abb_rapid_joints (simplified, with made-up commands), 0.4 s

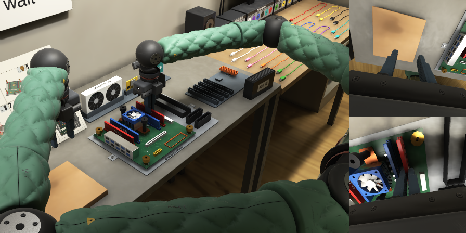R joints 87 32 -87 100 -93 91 71, 782 -50 58, 0 0 -100, -6 -100 0, 5. L joints 106 57 -100 106 -81 91 -136, 758 336 174, 0 0 -100, -6 -100 0, 42. Torso joints 623. Camera 50 830 823, 48 -67 -57, -80 -60 3
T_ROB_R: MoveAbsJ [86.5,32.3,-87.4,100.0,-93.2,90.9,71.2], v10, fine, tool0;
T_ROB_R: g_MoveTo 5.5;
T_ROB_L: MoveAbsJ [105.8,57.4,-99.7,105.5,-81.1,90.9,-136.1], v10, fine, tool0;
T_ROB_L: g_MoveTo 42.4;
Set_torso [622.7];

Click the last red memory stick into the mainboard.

T_ROB_R: MoveAbsJ [86.1,32.2,-87.6,99.8,-93.6,90.5,71.1], v20, fine, tool0;
T_ROB_R: g_MoveTo 0.5;
T_ROB_L: MoveAbsJ [105.7,57.3,-99.7,105.4,-81.1,90.9,-136.1], v10, fine, tool0;
